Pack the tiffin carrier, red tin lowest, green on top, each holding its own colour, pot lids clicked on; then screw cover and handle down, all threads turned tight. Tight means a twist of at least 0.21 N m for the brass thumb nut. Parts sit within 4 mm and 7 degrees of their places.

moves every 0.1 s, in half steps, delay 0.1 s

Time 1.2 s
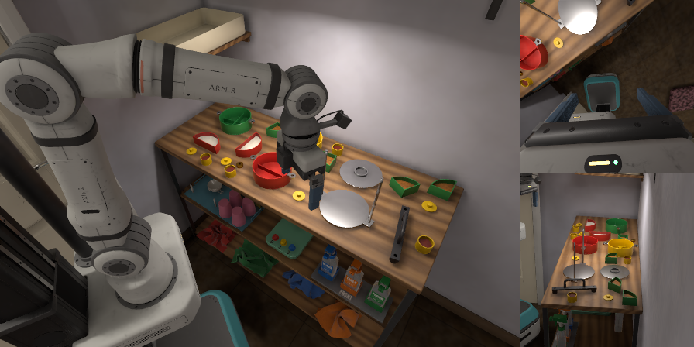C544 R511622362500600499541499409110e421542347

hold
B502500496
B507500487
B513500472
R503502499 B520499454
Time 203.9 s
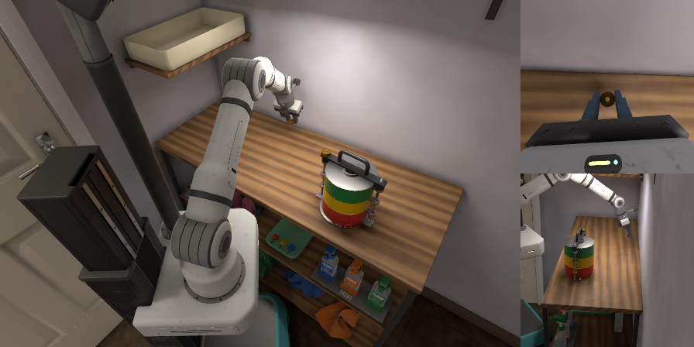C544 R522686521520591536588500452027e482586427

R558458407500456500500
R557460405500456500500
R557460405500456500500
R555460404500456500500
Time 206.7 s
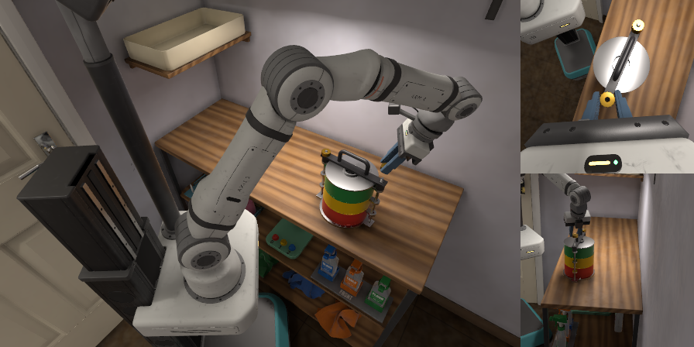C544 R571641394461591511527500596027e508558363

hold
hold
hold
R499500502
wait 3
R496514498
R496530498
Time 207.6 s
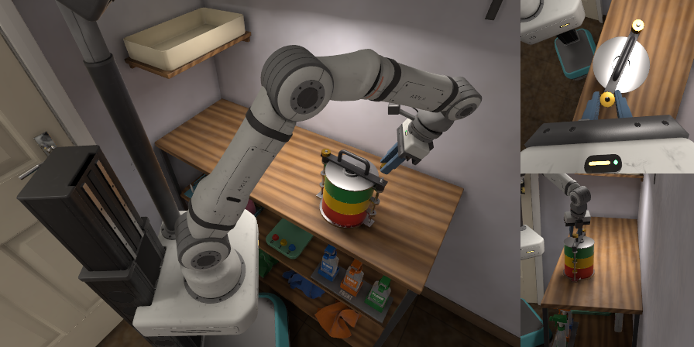C544 R570642395461591511527500596027e508558363

R496536498
R501532498
R500524500
R500516500
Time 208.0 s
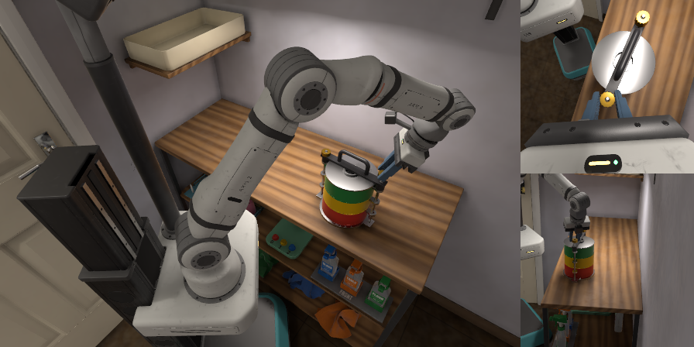C544 R570648394461591511527500596027e510559364

R500508500
hold
hold
hold
R500504500
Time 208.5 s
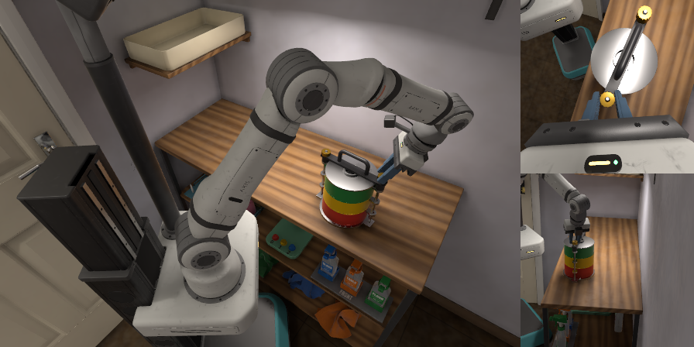C544 R570649394461591511527500596027e510560364

R500510500500500500510
R498510499500500500508
hold
hold
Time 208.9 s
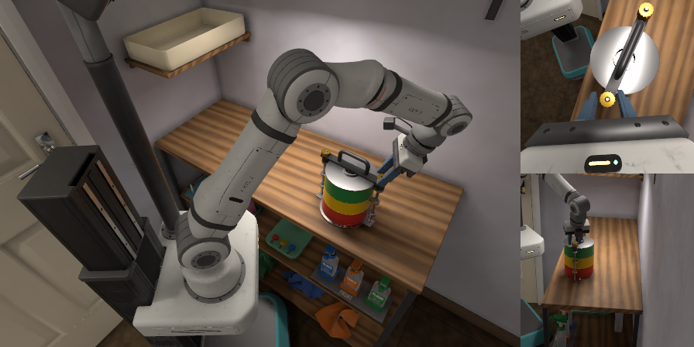C544 R570651394461591511527500596035e511560364

R500498500499498497500
R502500501499494493500
R501500498497488488500
R501498498495478476500
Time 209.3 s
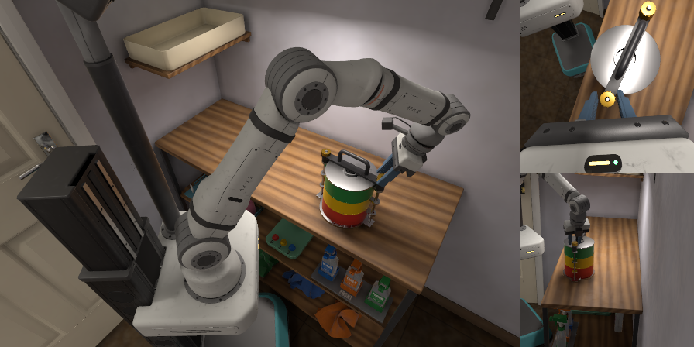C544 R570651394463593510525500597035e510559364

R503498497493470466500
R503500499495466461500
R505504498497466462500
R504504500498472469500
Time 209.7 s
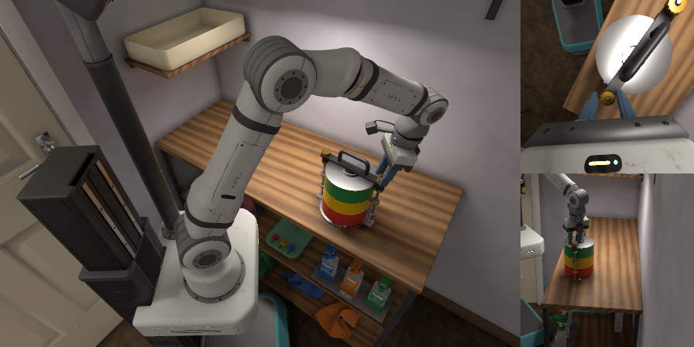C544 R571651394488599500501500600035e499553364

R504502500501480477500
R502502501502488486500
R503500499501494492500
hold
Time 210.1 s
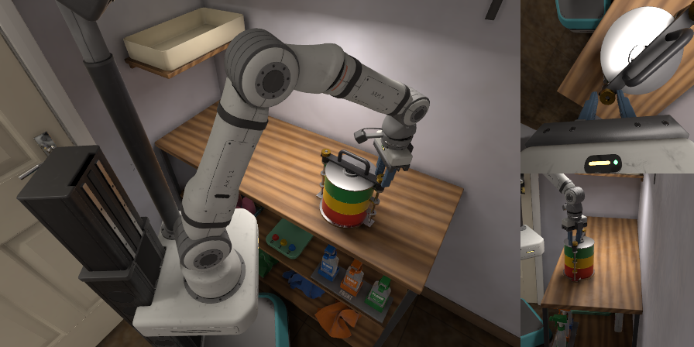C544 R572652394499600500491500600035e495551363

R500500500
hold
hold
hold
R500500500500500500478
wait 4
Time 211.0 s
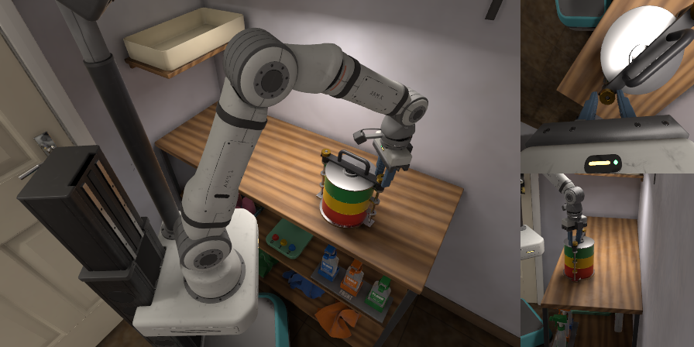C544 R572652394500600500490500600035e494551363

hold
hold
hold
R500498500500506500500
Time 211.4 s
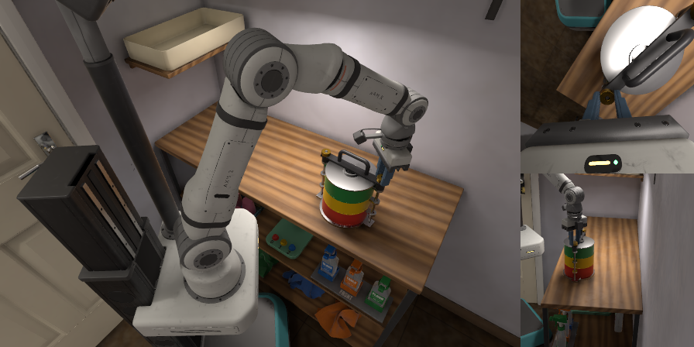C544 R572652394500600500490500600025e494551363

R500498500500542500500
R500498500500584500500
R500498500500606500500
R500498500499610502500
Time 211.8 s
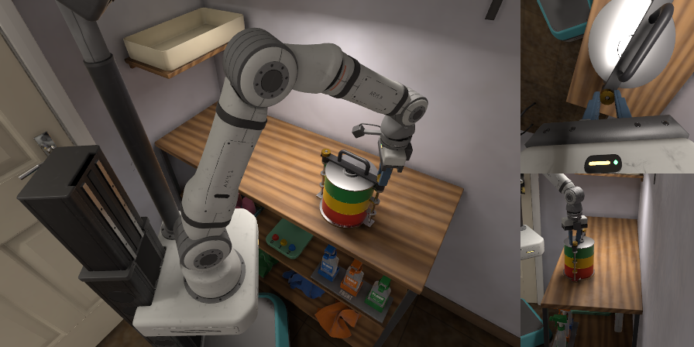C544 R572652394500600500537500593025e494551363

R500498500499612502500
R500498500499612502500
R500498500499612502500
R498498499499612502500
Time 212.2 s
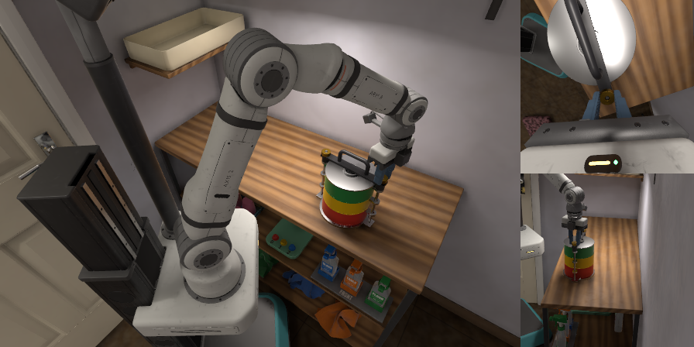C544 R572652394500600500592500539025e494551363

R498498499499612502500
R498498499499612502500
R498498499499612502500
R498498499501612503500
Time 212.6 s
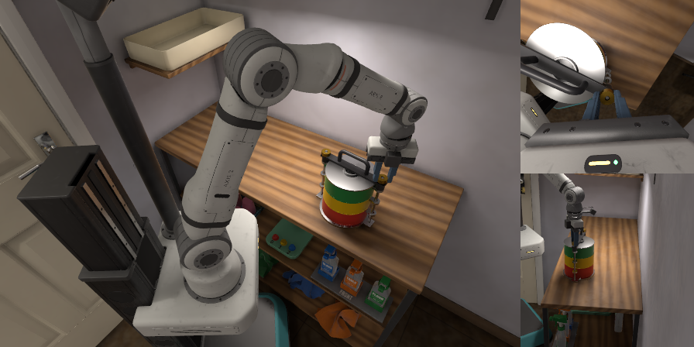C544 R572652394501600500596499472025e494551363

R498498499501610503500
R498498499501610503500
R498498499501612503500
R498498499501612503500
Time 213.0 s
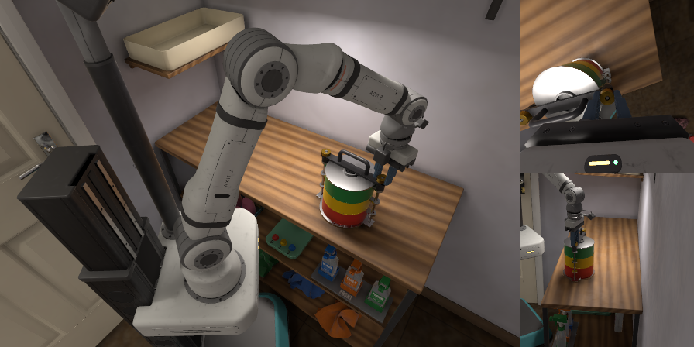C544 R572652394501600500549499413025e494551363

R498498499501612503500
R498498499501612503500
R498498499502612501500
R498498499502612501500
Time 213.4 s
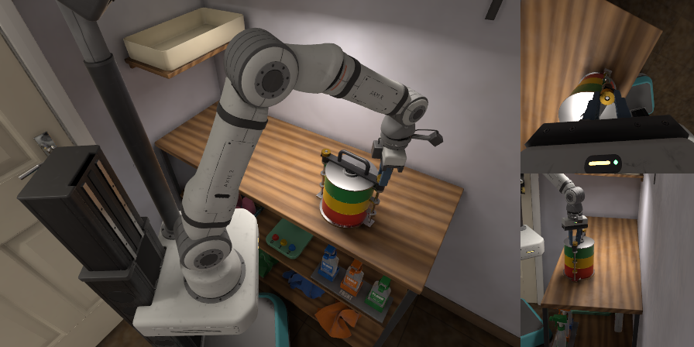C544 R572652394500600500463500407025e494551363

R497498501502612501500
R497498501502612501500
R497498501502610501500
R497498501502610501500
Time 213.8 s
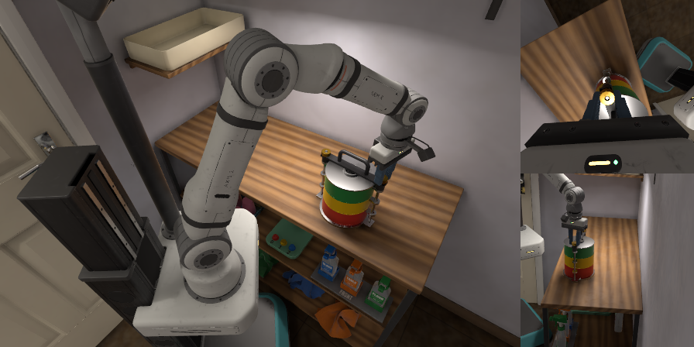C544 R572652394500600500408500461025e494551363

R499496502502612501500
R499496502502612501500
R499496502502612501500
R499496502500604500510
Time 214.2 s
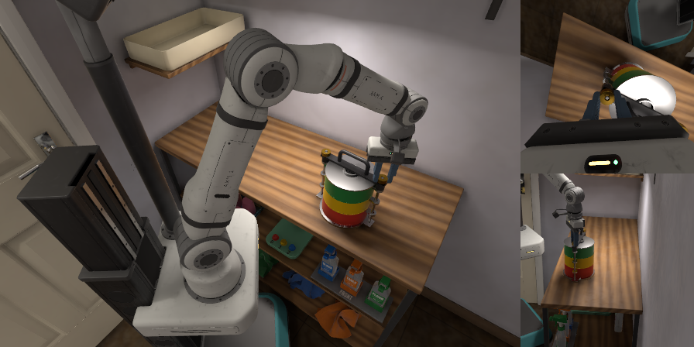C544 R572652394500600500407500537025e494551363

R500496500500568500500
R500496500502528501500
hold
R500502500500492500500
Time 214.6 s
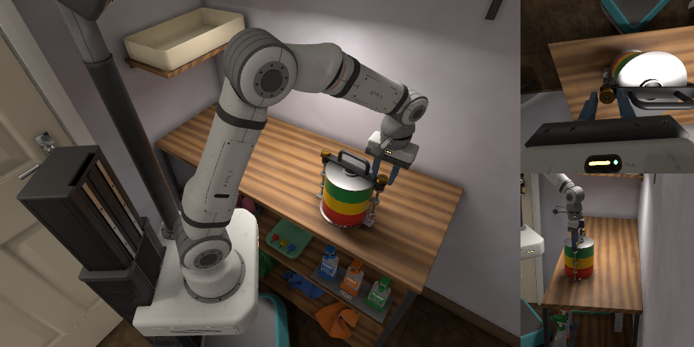C544 R572651394500600500423500564035e494551363

R500500500500456500500
R500500500500416500500
R500500500500394500500
R500500500501388498500
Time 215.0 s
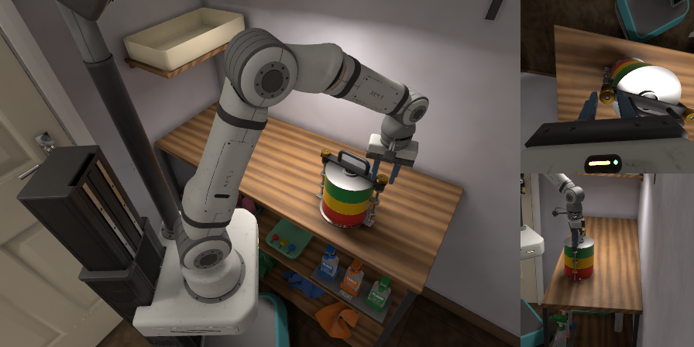C544 R572652394500600500404500530035e494551363

R500500500501388498500
R498498499500388500500
R498500499500388500500
R500500500500388500500
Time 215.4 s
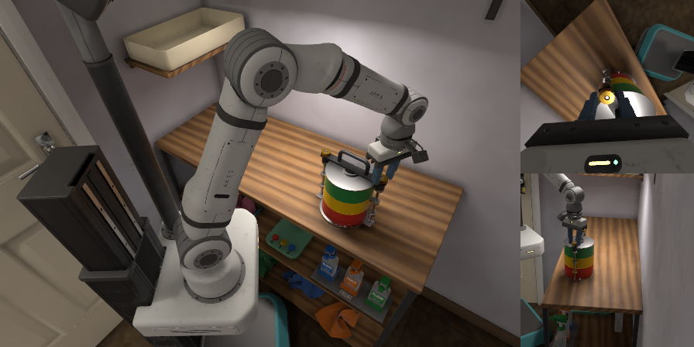C544 R572652394500600500412500453035e494551363

R500500500500390500500
R500500500500390500500
R500500500500388500500
R500498500500388500500
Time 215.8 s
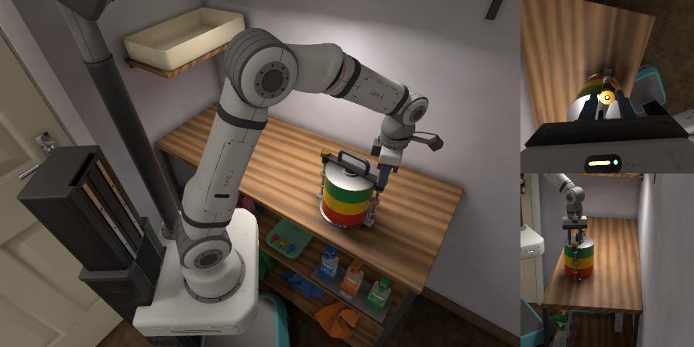C544 R572652394500600500480500402035e494551363

R500498500500388500500
R500500500501390498500
R500500500501390498500
R500500500500388500500
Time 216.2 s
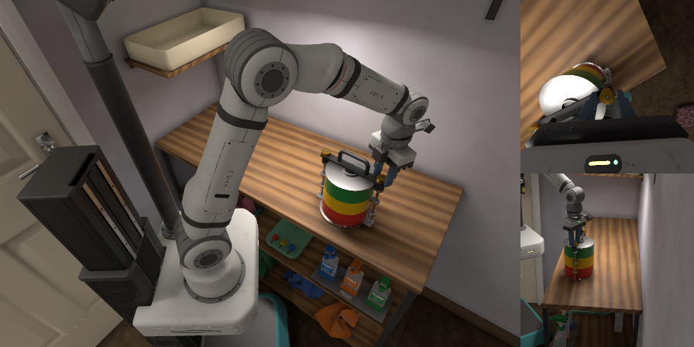C544 R572652394500600500555500416035e494551363

R500500500500388500500
R500500500500388500500
R498498499500390500500
R500498500500390500500
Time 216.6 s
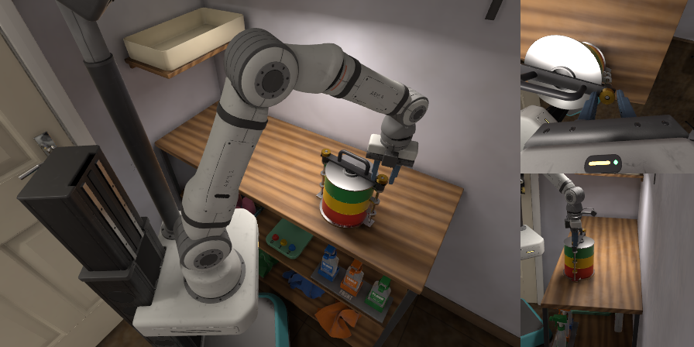C544 R572652394500600500598500480035e494551363

R500500500501388498500
R500500500501388498500
R498500499501388498500
R500500500500388500500
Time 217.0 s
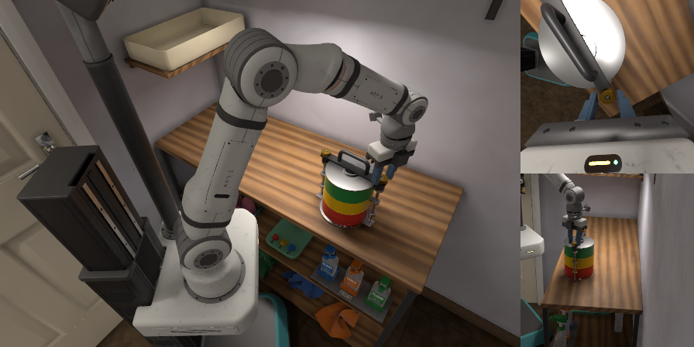C544 R572652394500600500583500555035e494551363

R500500500500390500500
R500500500500390500500
R500498500500388500500
R500498500500396500500
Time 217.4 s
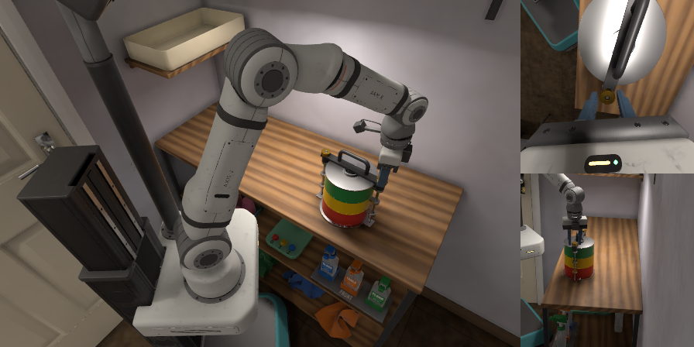C544 R572652394500600500530500596035e494551363

R500500500501432498500
hold
hold
R500500500500500500500
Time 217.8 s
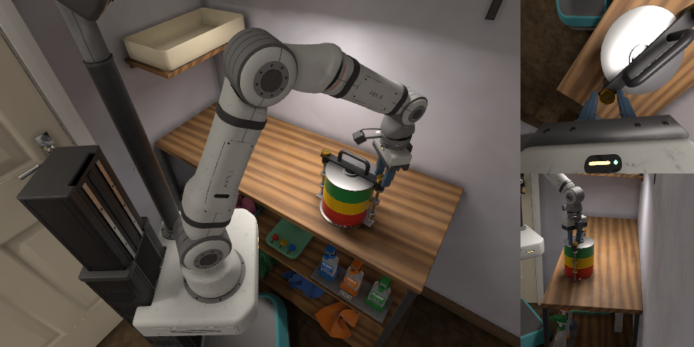C544 R572652394501600500490500599035e494551363

hold
hold
hold
R500500500500500500478
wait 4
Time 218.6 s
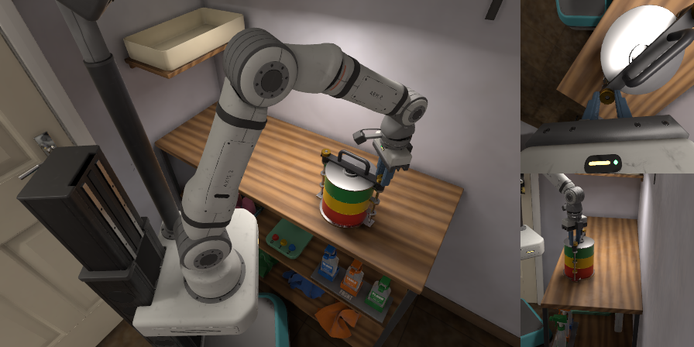C544 R572652394501600500490500599025e494551363

hold
R500500500500508500500
R500500500499544502500
R500500500499584502500
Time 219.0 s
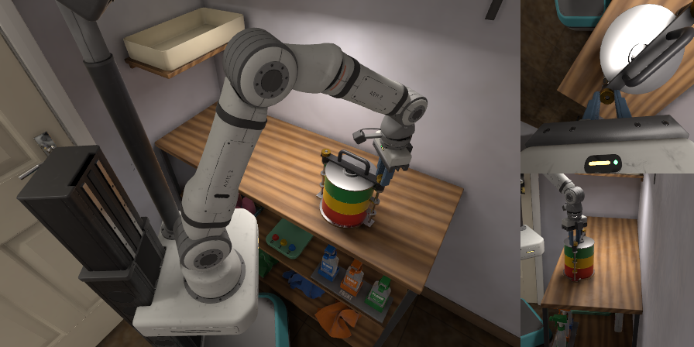C544 R572652394500600500501500600025e494551363

R500500500500606500500
R500500500500610500500
R500500500500610500500
R500500500500612500500
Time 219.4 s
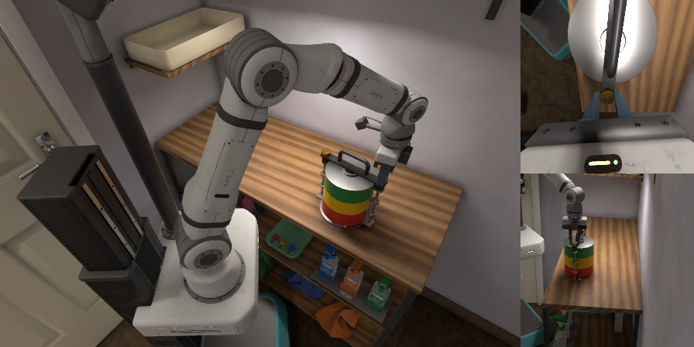C544 R572652394500600500570500572025e494551363

R500500500500612500500
R500500500499612502500
R500500500499612502500
R500500500500612500500
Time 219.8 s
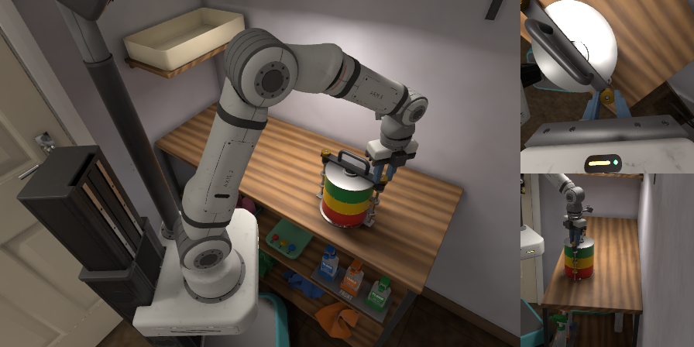C544 R572652394500600500600500501025e494551363

R500500500500612500500
R500500500501610503500
R500500500502610501500
R500500500500612500500
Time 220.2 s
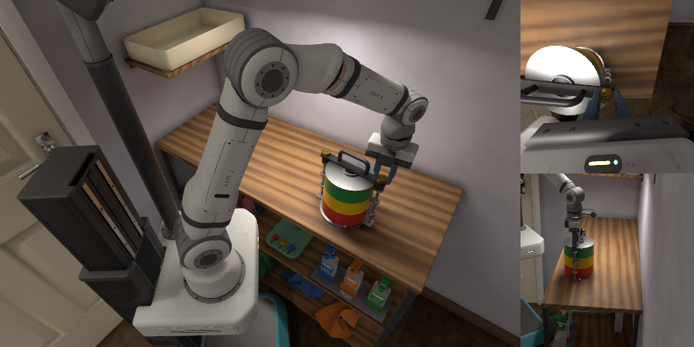C544 R572652394500600500578500438025e494551363

R500500500499612502500
R500500500499612502500
R500500500500612500500
R500500500500612500500
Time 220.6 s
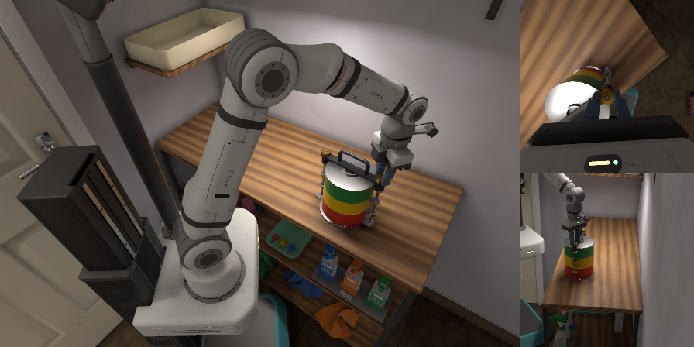C544 R572652394500600500511500401025e494551363

R500500500502612501500
R500500500502612501500
R500498500500610500500
R500498500500610500500
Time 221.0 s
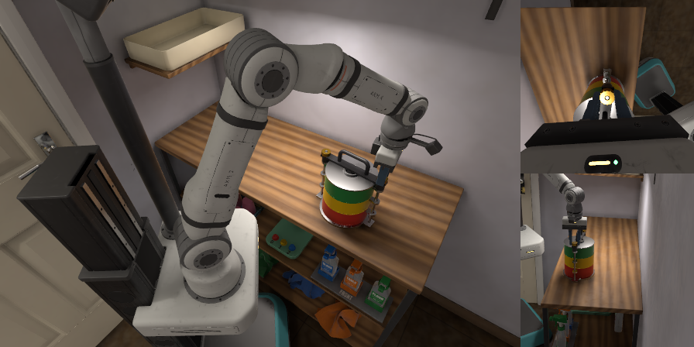C544 R572652394500600500430500428025e494551363

R500498500500612500500
R500498500500612500500
R500498500500612500500
R500498500502612501500
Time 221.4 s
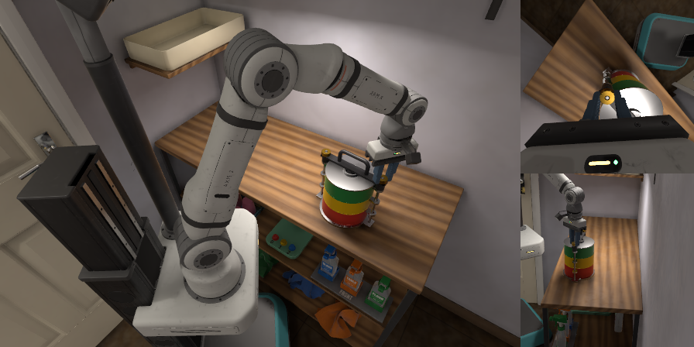C544 R572652394500600500400500499025e494551363

R500498500502612501500
R500498500500604500510
R500498500499568502500
hold
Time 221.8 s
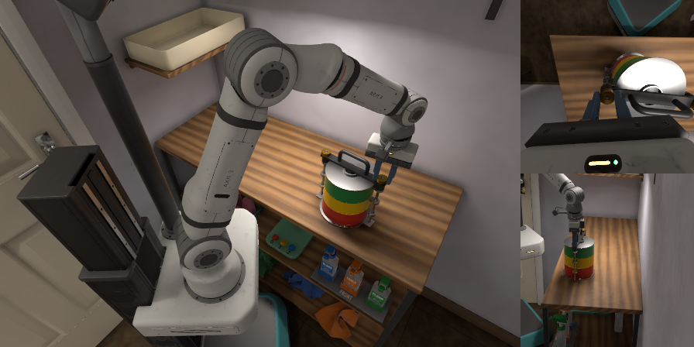C544 R572652394500600500421500562025e494551363

hold
R498500499500492500500
R500500500500456500500
R500500500501416498500
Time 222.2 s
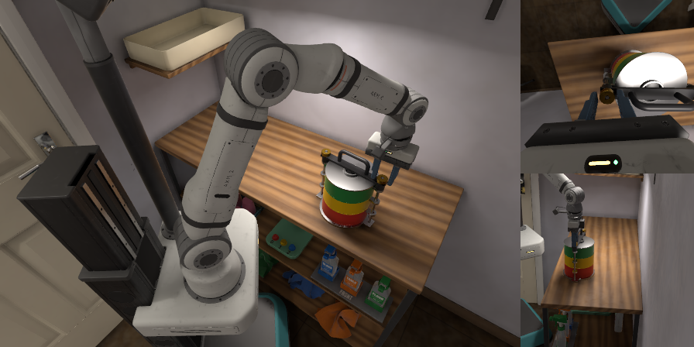C544 R572652394500600500416500554035e494551363

R500500500501394498500
R498500499500390500500
R498500499500388500500
R500500500500388500500
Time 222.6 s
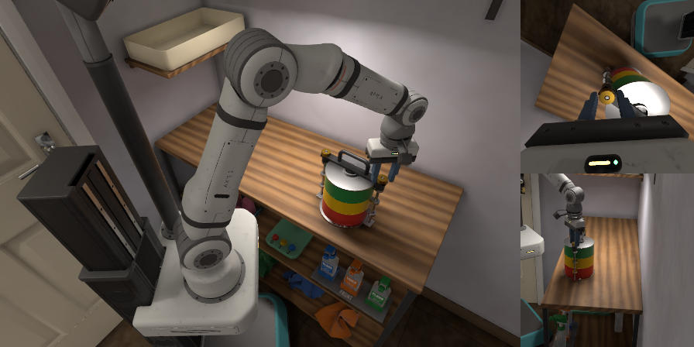C544 R572652394500600500400500491035e494551363

R500500500500388500500
R500500500500390500500
R500500500500390500500
R500498500500388500500
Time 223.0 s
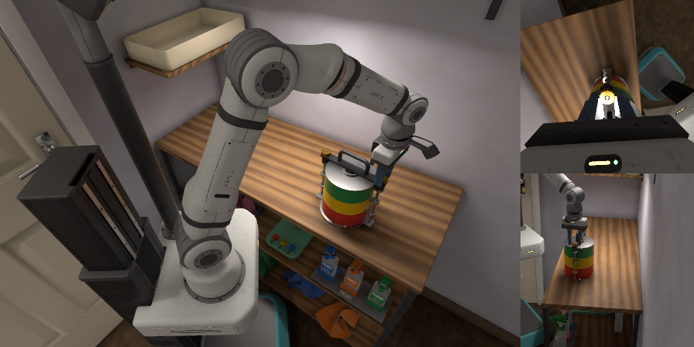C544 R572652394500600500436500423035e494551363

R500498500500388500500
R500500500500388500500
R500500500501390498500
R500500500501390498500
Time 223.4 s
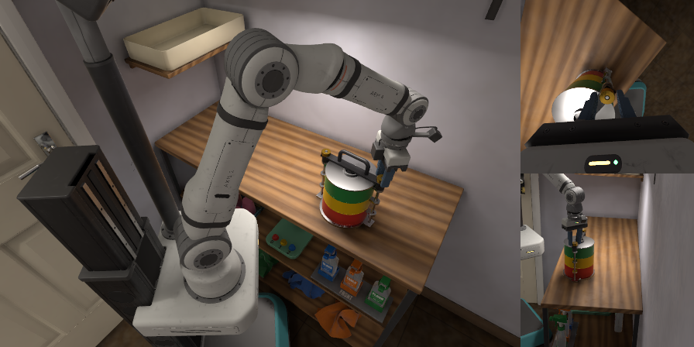C544 R572652394500600500519500402035e494551363

R500500500500388500500
R500500500500388500500
R500500500500388500500
R498498499500388500500
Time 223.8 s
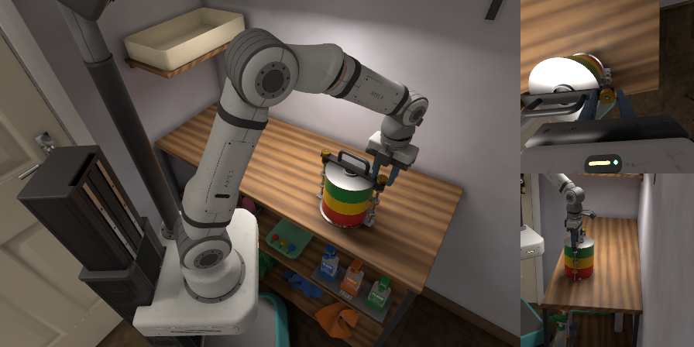C544 R572652394500600500583500444035e494551363

R498498499500388500500
R500500500500390500500
R500500500501390498500
R500500500501388498500
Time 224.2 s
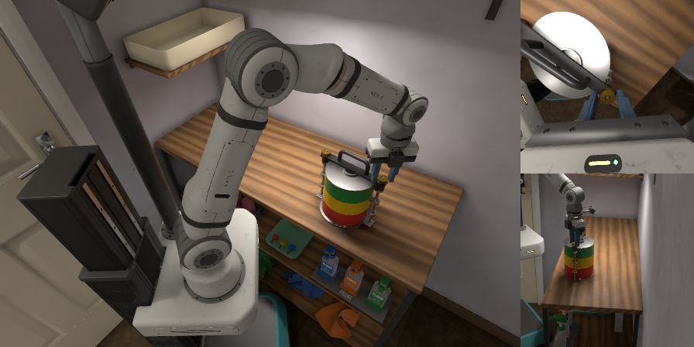C544 R572652394500600500600500509035e494551363

R500500500500388500500
R500500500500388500500
R500500500500390500500
R500498500501390498500
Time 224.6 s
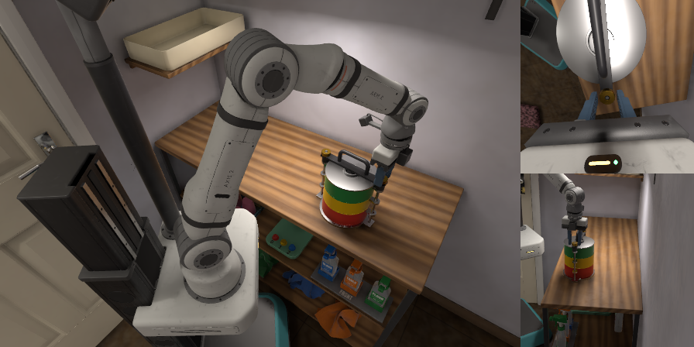C544 R572652394500600500556500583035e494551363

R500498500501388498500
R500500500500396500500
R500500500500432500500
R500500500500472500500
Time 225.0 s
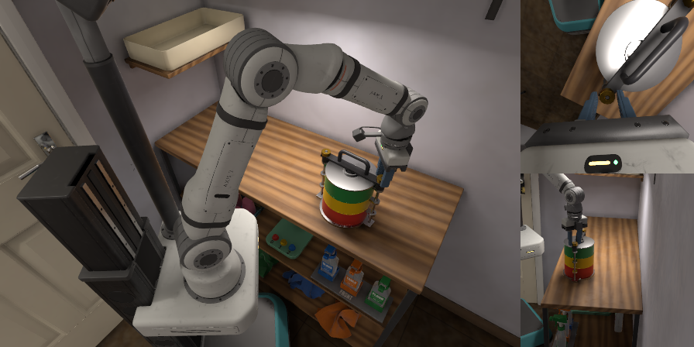C544 R572652394500600500492500600035e494551363

hold
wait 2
R500502500500500500478
hold
hold
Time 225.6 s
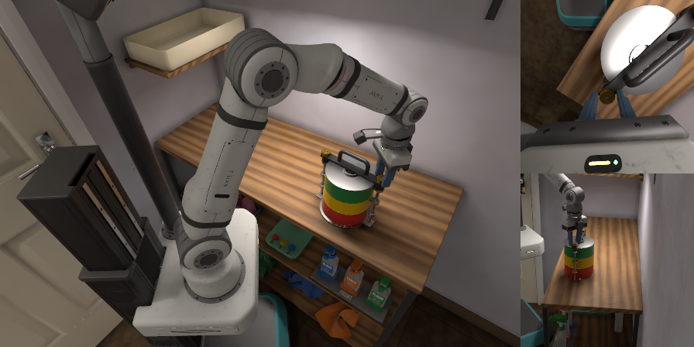C544 R572652394500600500489500599029e494551363

hold
R498500499500508500500
R498500499500544500500
R498500499500584500500
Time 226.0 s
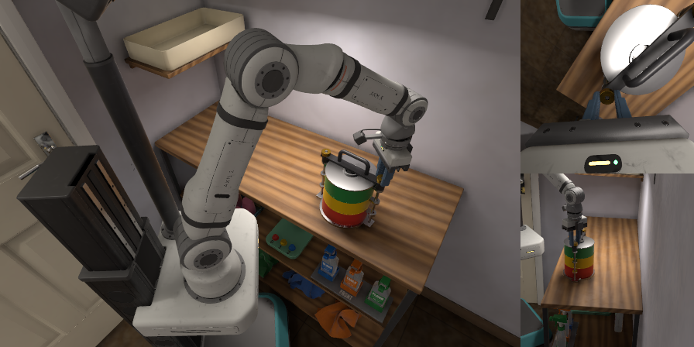C544 R572652394500600500494500600025e494551363

R498500499500606500500
R498500499500610500500
R498500499499612502500
R498500499499612502500
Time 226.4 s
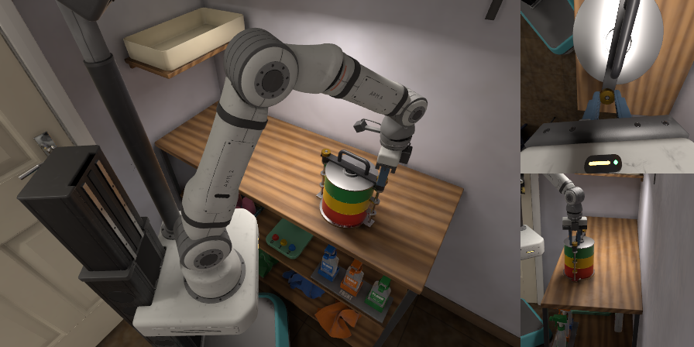C544 R572652394501600500562500578025e494551363

R498500499500612500500
R500498500499612502500
R500498500499612502500
R500498500500612500500
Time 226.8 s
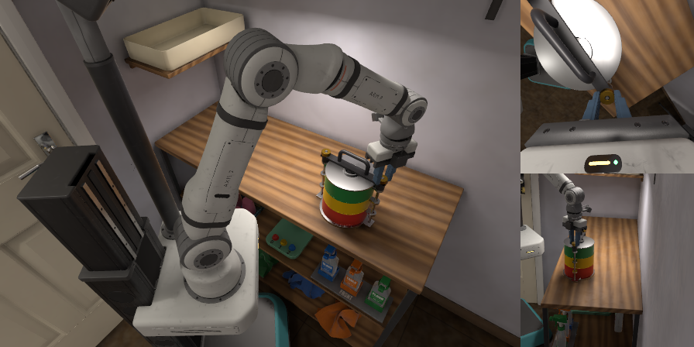C544 R572652394500600500599500511025e494551363

R500498500500612500500
R500498500502610501500
R500498500502610501500
R500498500499612502500
